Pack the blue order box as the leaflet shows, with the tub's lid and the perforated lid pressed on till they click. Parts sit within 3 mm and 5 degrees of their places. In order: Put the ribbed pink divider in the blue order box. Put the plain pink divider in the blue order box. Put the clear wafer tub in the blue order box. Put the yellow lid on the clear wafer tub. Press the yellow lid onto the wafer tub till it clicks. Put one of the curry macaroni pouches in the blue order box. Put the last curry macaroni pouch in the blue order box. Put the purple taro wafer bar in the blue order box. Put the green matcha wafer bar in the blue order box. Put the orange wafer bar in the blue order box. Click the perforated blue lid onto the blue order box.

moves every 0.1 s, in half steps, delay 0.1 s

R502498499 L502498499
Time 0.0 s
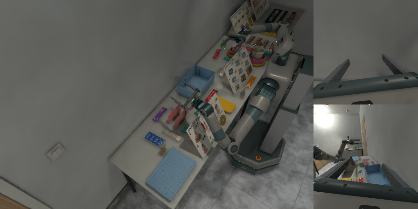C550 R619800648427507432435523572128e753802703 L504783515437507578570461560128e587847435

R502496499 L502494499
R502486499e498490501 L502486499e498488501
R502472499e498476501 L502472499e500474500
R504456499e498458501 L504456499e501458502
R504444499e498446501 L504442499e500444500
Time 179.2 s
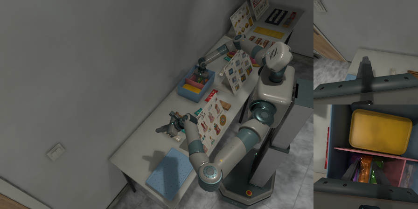C550 R559884616493599490418500558056e637774626 L466796439426564522529500596000e531745341

R502444500
R507422505503500497500
R513406513507500494500e511450512
R517394521510500492500
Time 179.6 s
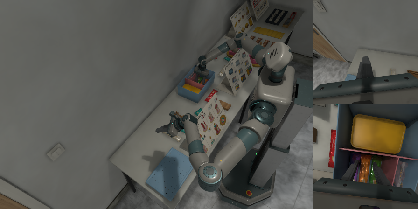C550 R559877616493599491419499559056e640771627 L466796439426564522529500596000e531745341

R522394526514500489500
R522406524512500489500
R516424519510500492500
R511450514507500494500
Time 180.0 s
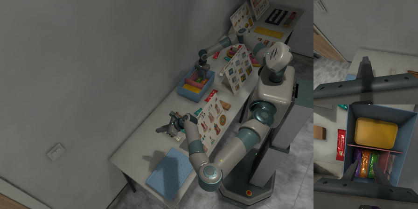C550 R562861619497600497419500558056e643762629 L466796439426564522529500596000e531745341

hold
hold
hold
hold
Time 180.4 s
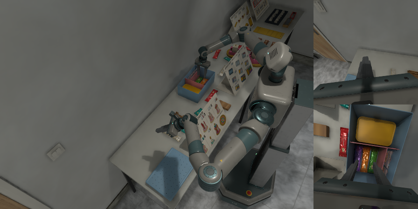C550 R563855621500600500419500558056e644760630 L466796439426564522529500596000e531745341

R515514501500500500484
R528534504
R543560507
R547578508
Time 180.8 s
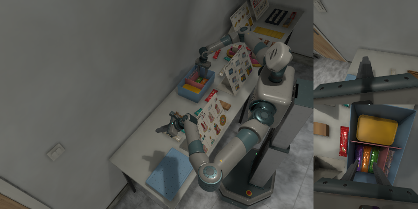C550 R565858622500600500419500558056e644760630 L466796439426564522529500596000e531745341

R543592509
R534598507
R521596504e482540492
R513586501e476536491
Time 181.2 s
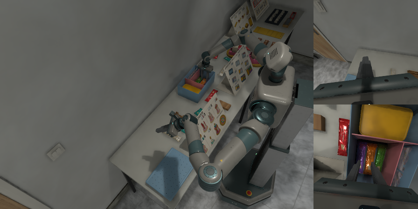C550 R571872623500600500419500558040e647765629 L466796439426564522529500596000e531745341

R506566501
R504548499
R502532500
R502522500
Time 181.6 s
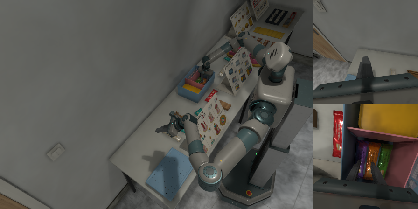C550 R572883623500600500419500558040e645770628 L466796439426564522529500596000e531745341

R502512500
hold
hold
hold
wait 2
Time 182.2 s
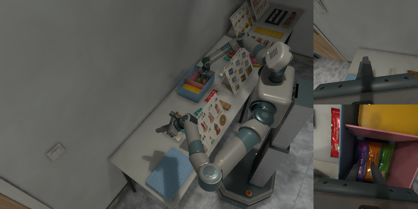C550 R572885623500600500419500558040e644772628 L466796439426564522529500596000e531745341

R500502498
R499502496
R499502494
R499502494
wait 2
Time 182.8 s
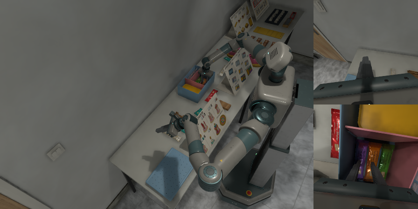C550 R572885623500600500419500558040e644772628 L466796439426564522529500596000e531745341

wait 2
R502492498
R502480498
R500458500
R500438500
R498414502
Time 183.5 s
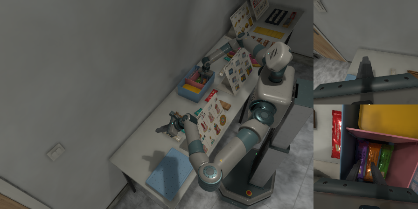C550 R571883622500600500419500558040e644771628 L466796439426564522529500596000e531745341

R498398502
R495386503
R495388503
R497402503e510458506
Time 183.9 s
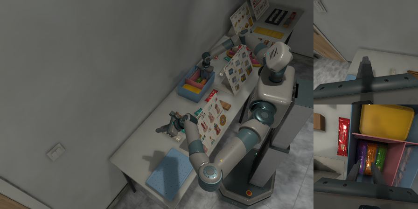C550 R571869623499600500419499558040e648765630 L466796439426564522529500596000e531745341

R497422503
R500450500
R500474500
hold
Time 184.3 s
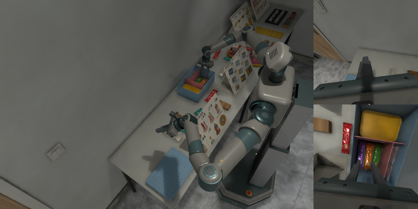C550 R570855624499600500419499558040e650759630 L466796439426564522529500596000e531745341

hold
hold
hold
R497476497505502505540 L503506493502496500540
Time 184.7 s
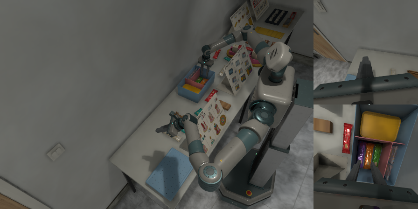C550 R570855624500600500419500558040e650759631 L466796439426564522529500596000e531745341

R488452492511506512540 L504516489503494497540
R471422478520512524540 L504528481507488494540
R451404462526518535540 L505536476511482494540
R427396438528524545540 L504544471514474491540
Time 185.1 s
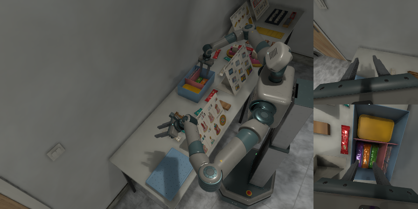C550 R567848622493600506421490561069e653757631 L466798438427565521525497597070e531746340

R409398420526528552540 L503548469516470490540
R393406405519532557534e450494497 L503554467518464490533
R387414396511534559500 L503554467520462489500
R384422390502536557500 L505554468520462489500
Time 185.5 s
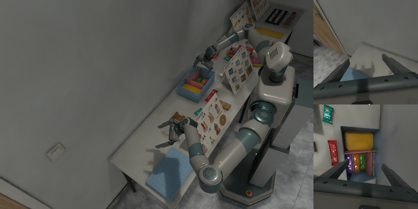C550 R553832610469592523438462568128e651755631 L466806433427567515509488599128e531748340

R385426386495536552500 L505552468518464490500
R388432383489534543500 L506546470515468493500
R390434383483532536500e365512464 L506542472513474493500
R392436382481532527500e355500456 L505536476509480496500
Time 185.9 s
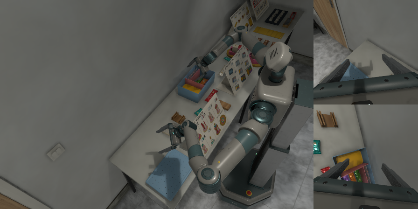C550 R535821593451582529464450579128e636757629 L467814428429570508489478597128e531751341

R394438382479530517500 L504528481507486496500e498504502
R403442386481526506500
R414450396481522498500 L503508493
R432458415487516495500 L503502497500498500500
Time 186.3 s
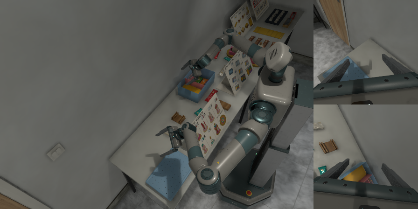C550 R519812575448581529481456588128e613756621 L467819426429571505482475595128e531752341

R449468437490510494500
R471480461495506495500
hold
R497494495
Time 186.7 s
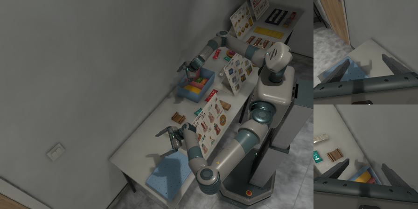C550 R510808565453584527485462591128e598754612 L467819425429571505481475595128e531752341

hold
hold
hold
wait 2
L505496503
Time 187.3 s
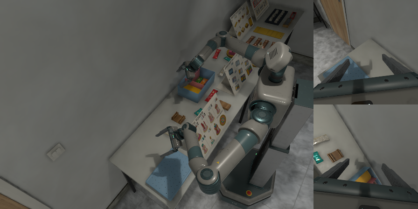C550 R510807565453584527486462591128e597753611 L467819425429571505481475595128e531752341

R505498503
hold
hold
hold
hold
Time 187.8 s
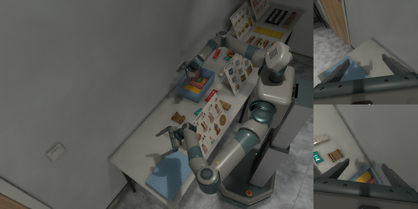C550 R510807565453584527486462591128e597753612 L467819425429571505481475595128e531752341

L502498502 B499502499
B497507496
B494515492
B491524487
B488532483
